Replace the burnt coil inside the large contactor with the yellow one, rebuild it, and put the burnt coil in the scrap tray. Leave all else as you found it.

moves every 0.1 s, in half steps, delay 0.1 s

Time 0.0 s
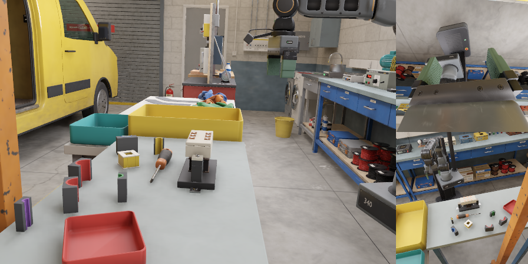C512 R561516514499600500481499598094e642476491

hold
B502500504
B507500515
B515500530
B522501546
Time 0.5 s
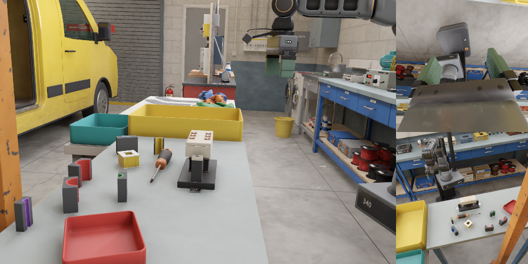C512 R559516511499600500479499598094e641476490

R497500497 B529502558
R499500496 B533502567
B536502570
B537503573
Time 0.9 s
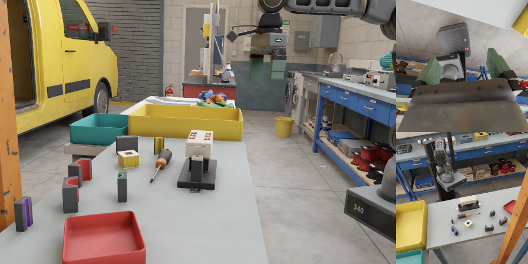C512 R543516483499600500460499591094e627476478

B537503574
B535502569
B532502561
B527502553
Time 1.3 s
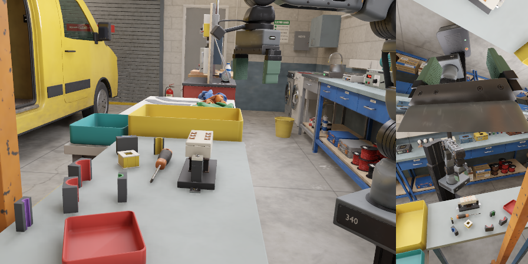C512 R533516454499600500443499582094e618476467

B521501540
B513501524
R500500503 B506500510
R501500504 B505500497
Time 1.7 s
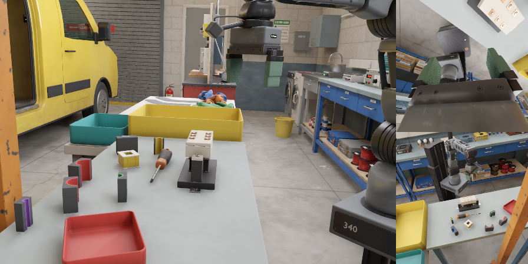C512 R530516437499600500435499576094e612476458

B511500481
B520500465
R496500501 B529499450
R497500503 B536498438
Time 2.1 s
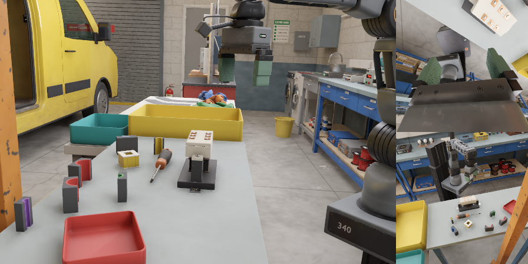C512 R524516441499600500440499580094e608476456

B541498430
B543497427
B545497424
B544497424
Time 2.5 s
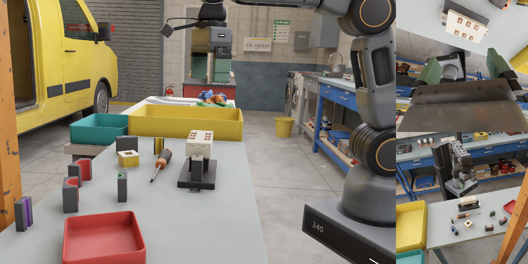C512 R503516458499600500460499592094e587476453

B541497431
B537497438
B531498449
B523499463
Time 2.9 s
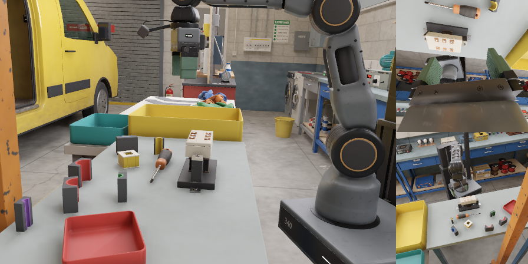C512 R491516474499600500476499597094e575476454

B514499478
R501498499 B506499491
hold
R501500499
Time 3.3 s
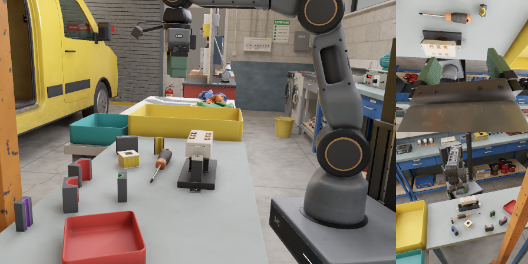C512 R487516479499600500482500598094e568476455

hold
hold
hold
R499506501500492500462 B500500500
R496516501500482500500
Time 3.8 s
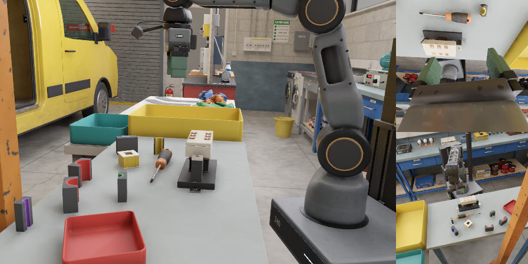C512 R487516479499600500481499598094e568476455

R494524503500472500500
R494530503500466500500
R494532503500462500500
R493532501500462500500
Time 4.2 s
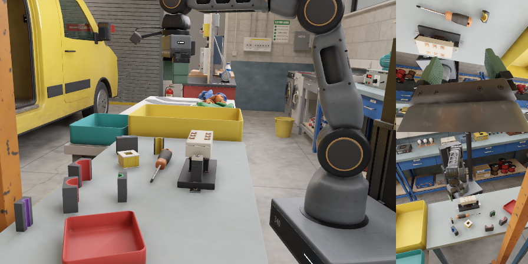C512 R486520479499600500463499593082e567476456

R493530501500462500500
R493532501500462500500
R493532504500462500500
R493532504500462500500
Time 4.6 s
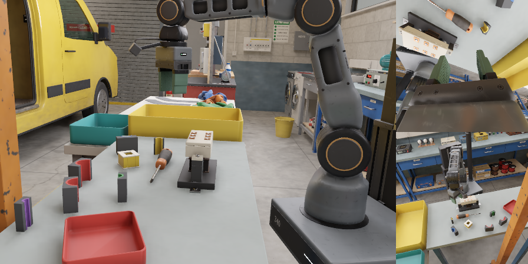C512 R485527480499600500439499579056e566477456

R494532503500462500500
R493532501500462500500
R493530501500462500500
R493530501500462500500
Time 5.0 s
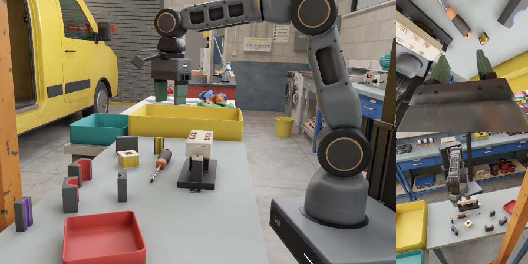C512 R483534481500600500419500559056e564477457

R494532503500462500500
R493534504500464500500
R493538504500464500500
R493546501499464499500
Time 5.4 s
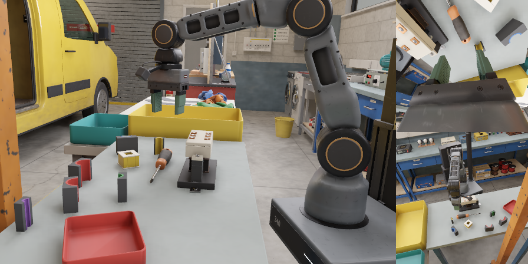C512 R481542481500600500405500531056e561479457

R493560501500468500500
R496568501500476500500
R499558501500486500500
R500538500
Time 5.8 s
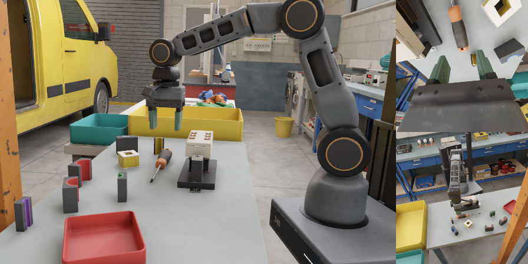C512 R480553482500600500401500511056e558480458

R500518500
hold
R500500500
hold
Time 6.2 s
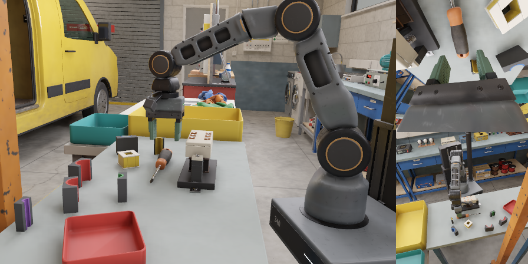C512 R480559482500600500400500509056e557481459

R500502500
R500514500500498500500
R501530499
R501552499
R501566499
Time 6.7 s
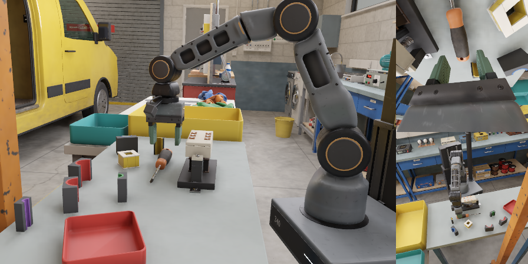C512 R480563482500600500400500508056e556481459

R500558500
R500538500
R500518500
R500506500
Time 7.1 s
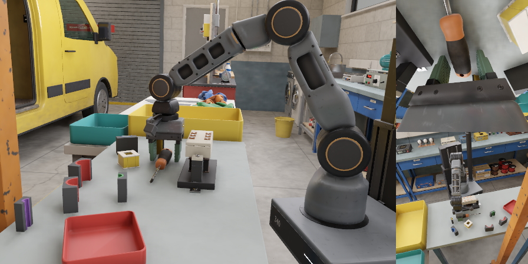C512 R480574481500600500400500508056e551483460

hold
hold
R500498500500498500460
R500498500500498500460
R500500500500500500460
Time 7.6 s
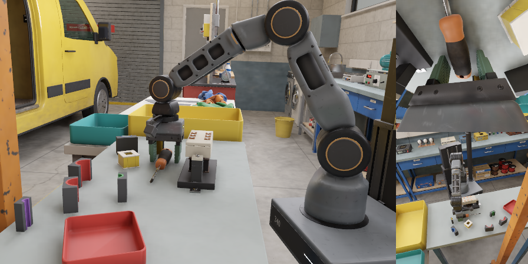C512 R480574481500600500400500508056e552483460

hold
R500500500500500500460
R500500500500500500460
R500500500500500500463
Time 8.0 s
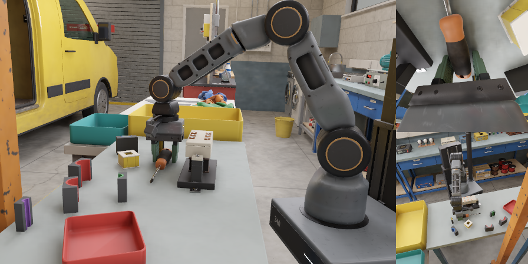C512 R480574481500600500400500508036e551483460

hold
R500498500
R500488500
R500472500501500501500
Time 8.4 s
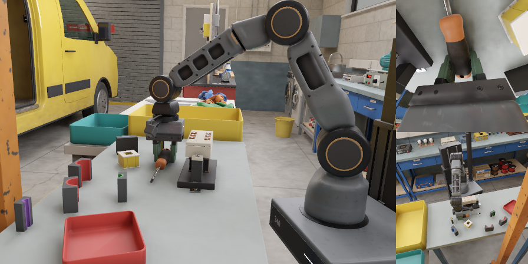C512 R481574481500600500400500508033e552483460

R500444500504500501500
R499422501507500499500
R501406510513500499500
R506402520516500499500
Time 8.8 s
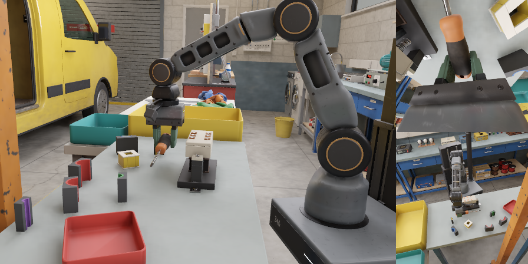C512 R481558482500600506400500508033e557480458

R513412541524500498500
R519428561533500498500
R521440569537498497500
R523446571537498497500
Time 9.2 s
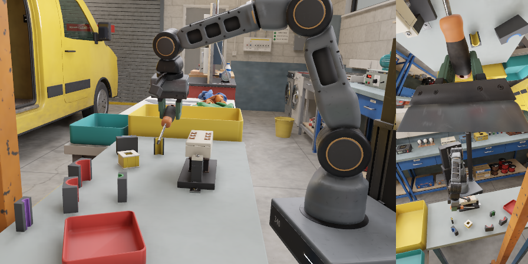C512 R484543492501597524400499508033e562478457

R523450568538500498500
R523450565538500498500
R523452559538498498500
R523454556540498497500
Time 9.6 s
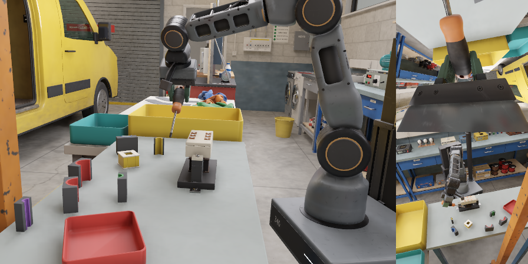C512 R489531507503585552400499507033e568476456

R527460549537500497500
R531470537534500497500
R547488515530500498500
R559506494524500498500
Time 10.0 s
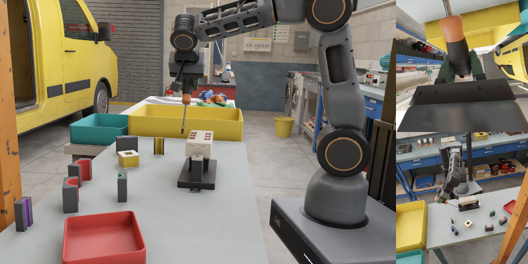C512 R495525515504571570400500506033e572475455

R559516480516500499500
R549520473510500499500
R530516470
R511508472
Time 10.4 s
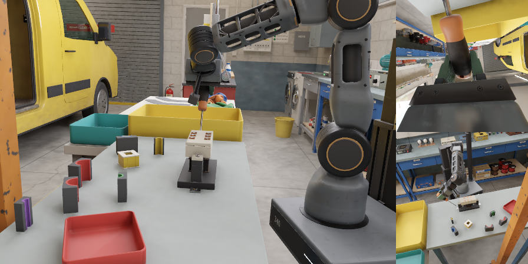C512 R507528510504562578400500506033e582474451

R501502476493500499500
R500496477486500500500
R498490476476500502500
R497490469465500502500
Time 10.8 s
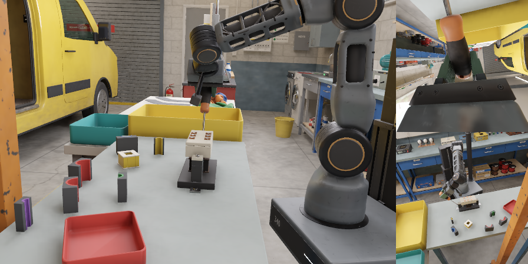C512 R507527505504568573400500506033e585474450

R498488465459500502500
R498486465458500503500
R498488465459500502500
R497490463459500502500
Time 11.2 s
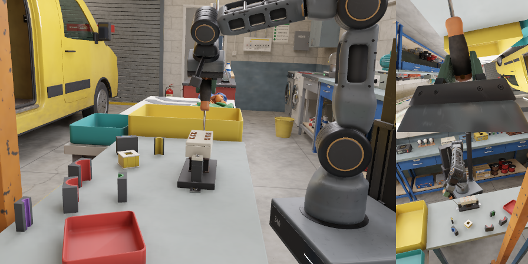C512 R507525498503584554400500506032e587474450

R497490463459500502500
R497490463459500502500
R497492463459500502500
R497494463460500503500
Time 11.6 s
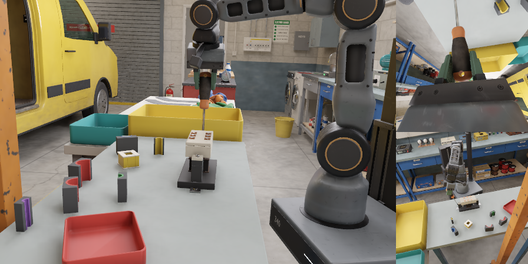C512 R506523491502596528400500506032e586474450

R498494465460500503500
R500494466463500503500
R500496472470500502500
R499498479479500501500
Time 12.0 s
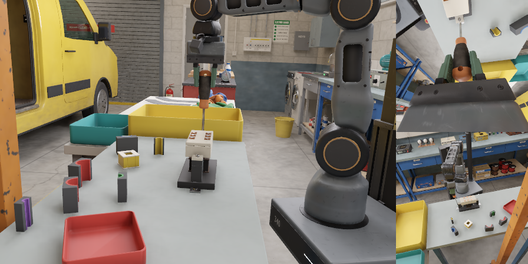C512 R506522484500600502400500506032e585474451

R499500487486500500500
hold
hold
hold
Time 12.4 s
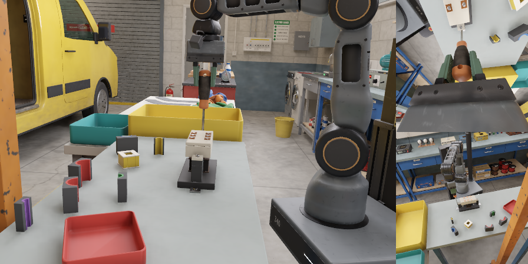C512 R506522482500600496400500506031e584474451

R500502497494502500500
R501502496492502500500
hold
R501500496
R500496494500504500500
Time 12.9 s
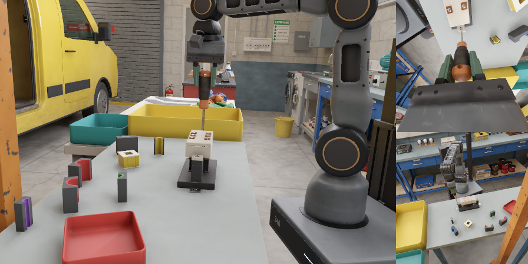C512 R506522482499600494400500507031e584474451

R500486494506510500500
R500468494507518499500
R500456497507522499500
R499458493504524499500
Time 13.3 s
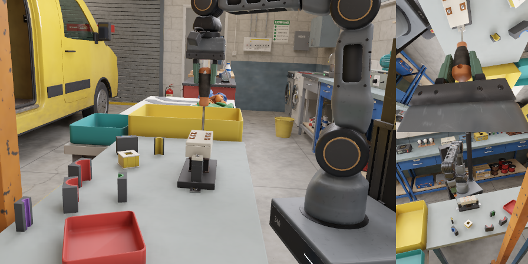C512 R506518480499600497401500516031e585474451

R499468484503524500500
R499484479501518499500
R500496477501516499500
R500502486500530500500
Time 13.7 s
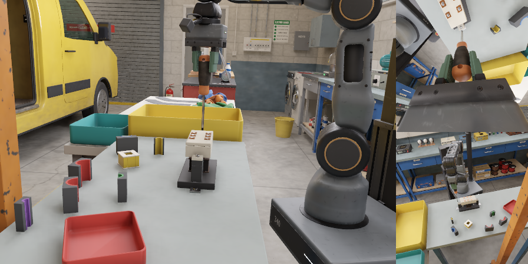C512 R505512478500600499404500529031e585474451

R500502494500548500500
R500500500500574500500
R499500501501596499500
R500498500501606499500
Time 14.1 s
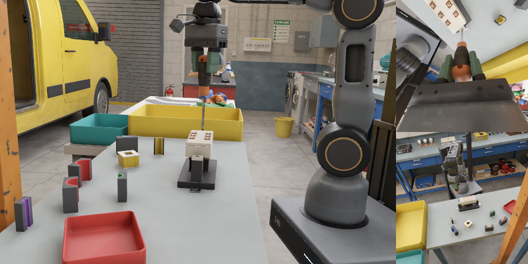C512 R505512476499600499427500568031e585474450

R500498500501610499500
R500500500500610500500
R500500500500610500500
R500500500501610499500
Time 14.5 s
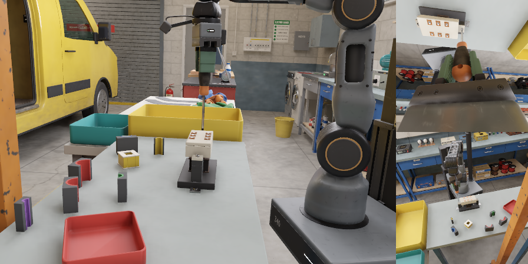C512 R505512476500600500487500599031e585474450

R500498500501610499500
R500500500500608500500
R500500500500608500500
R500500500500610500500
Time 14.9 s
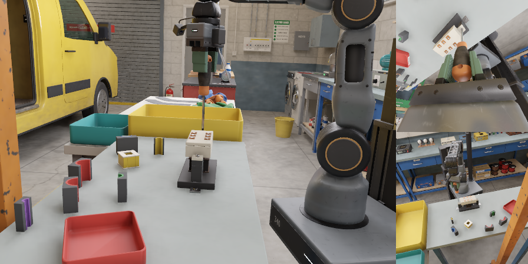C512 R505512476500600500570500571031e585474451

R500500500501610499500
R500500500501610499500
R500498500500610500500
R500498500500610500500
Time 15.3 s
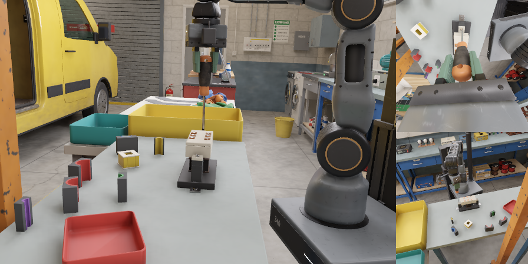C512 R505513476501600500600499499031e585474451

R500498500500610500500
R500500500501610499500
R500500500501608499500
R500500500503608500500
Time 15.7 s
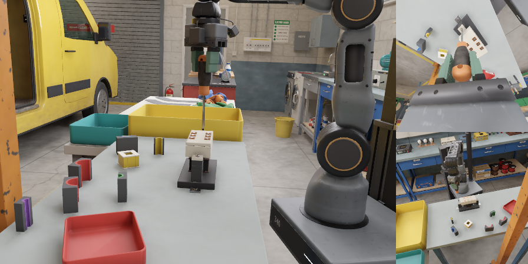C512 R505512476501600500568499427031e585474451

R500500500503606500500
R500500500500588500500
R500500500500564500500
R500500500500534500500
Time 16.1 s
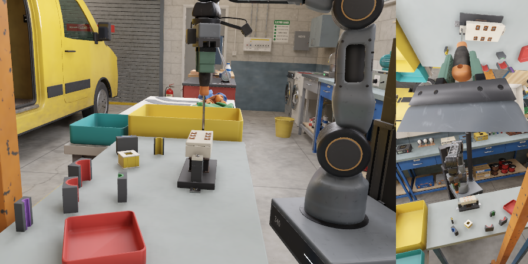C512 R505512476500600500511500401031e585474451

R500498500500512500500
hold
hold
R500504500500500500500
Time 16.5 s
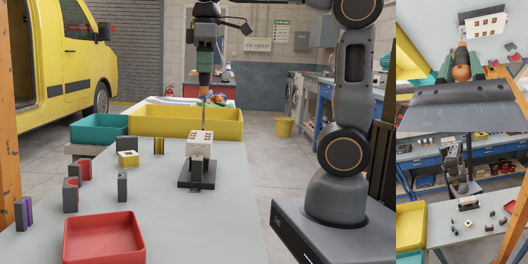C512 R505512476500600500496500400031e585474451

R499510501
R499516501
R500520500
R500514500
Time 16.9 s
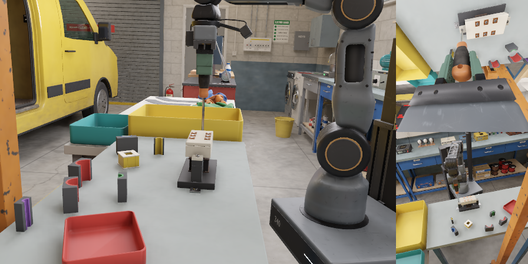C512 R505515476500600500496500400031e585474451

hold
hold
R500504500
R500506500500498500500
R500506500500478500500
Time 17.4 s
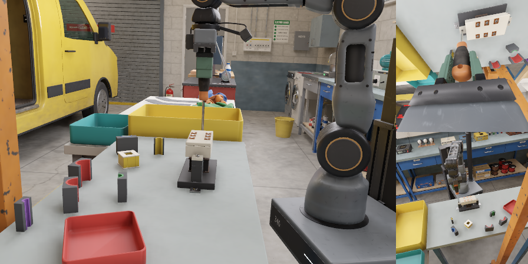C512 R505516476500600500496500400031e585474450

R500506500499452499500
R500506500499422499500
R500506500500400500500
R500506500500388500500
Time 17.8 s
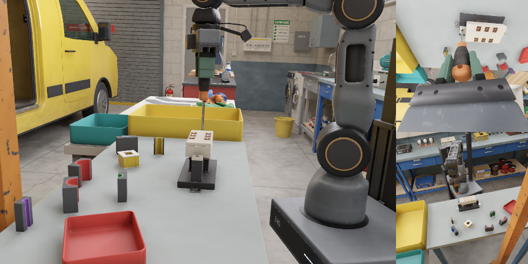C512 R505516476500600500527500404031e585474450

R500506500500386500500
R499506501499384499500
R499506501500386500500
R500506500500386500500
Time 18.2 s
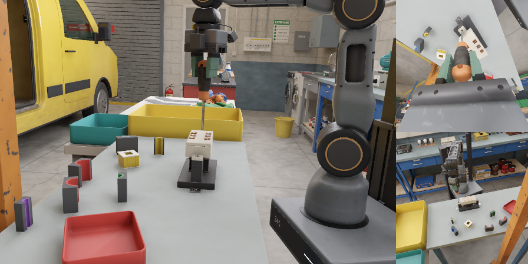C512 R505516476500600500589500454031e585474450

R500506500500386500500
R499506501500386500500
R499506501500386500500
R499506501500386500500
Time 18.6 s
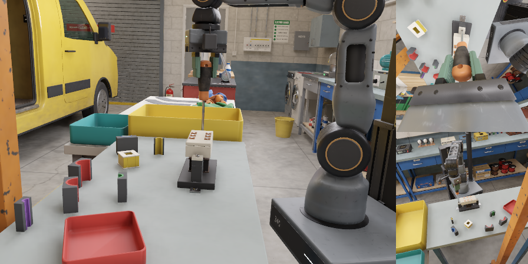C512 R505516476500600500594500535031e585474450

R500506500500384500500
R499506501500386500500
R500506500500386500500
R499506501500386500500
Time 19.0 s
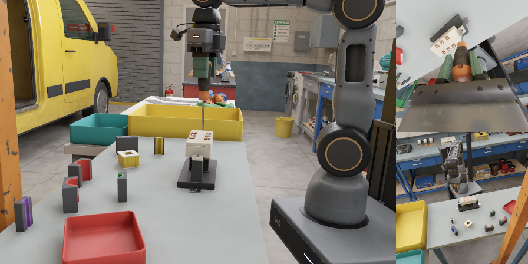C512 R505516476500600500528500596031e585474450

R500506500499386501500
R499506501499386501500
R499506499500386500500
R499506499500386500500
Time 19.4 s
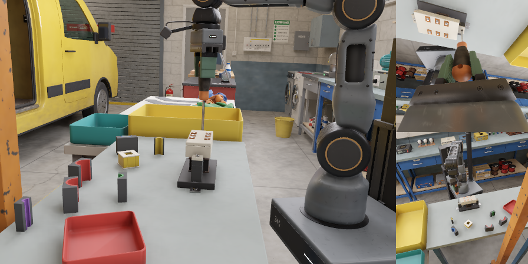C512 R505516476500600500458500591031e586474450

R499506499499384501500
R499506501499384501500
R499506501499386501500
R499506499499386501500
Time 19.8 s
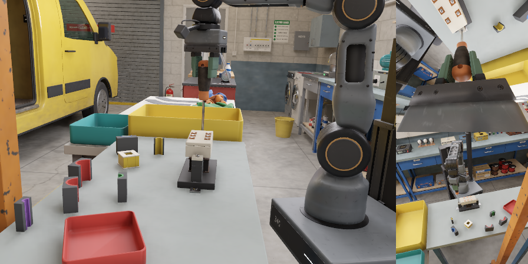C512 R505516476500600500405500530031e585474450

R499506499499386501500
R499506499500386500500
R500506500497390500500
R500506500497408500500
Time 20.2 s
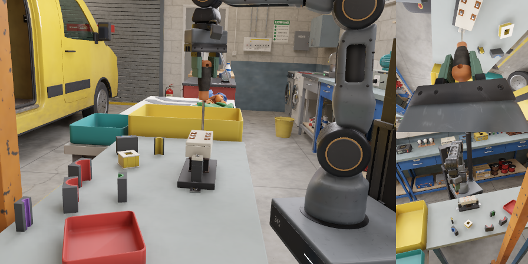C512 R505516476500600500419500442031e585474450

R500506500499434499500
R499506499500464500500
R500506500500486500500
hold
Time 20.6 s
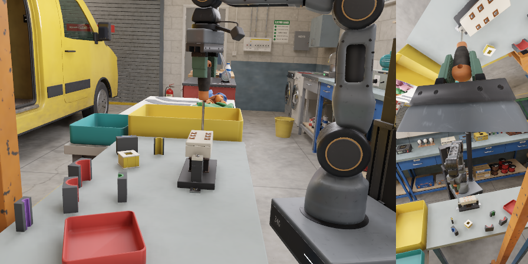C512 R505516476500600500448500415031e585474450

hold
R500494500
R500484500499506499500
R500484500500536500500
